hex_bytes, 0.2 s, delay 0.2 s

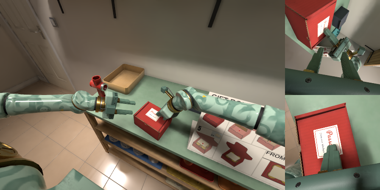R 87 480 373, -40 86 32, 63 0 78, 0. L -52 397 344, 92 35 16, 28 -89 35, 40. Base. Head 25 43. Camera 582, 0 68 74, 100 0 0

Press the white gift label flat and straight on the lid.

7F4733812800800800FFF800800800800800800A27800800800800800
